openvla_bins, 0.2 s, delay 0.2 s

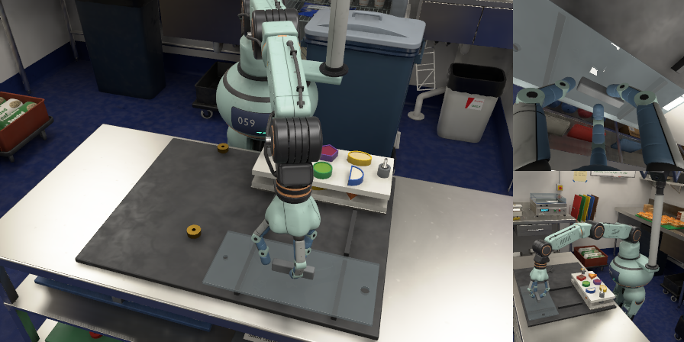R 63 170 847, 1 87 49, 95 14 -26, 45, tips 0 -47 147, 20 11 147, -20 11 146. Base. Camera 711, 0 -79 -61

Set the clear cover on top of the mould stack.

128 128 128 129 129 128 81 128 128 128 128 128 128 128 128 128 128 128 128
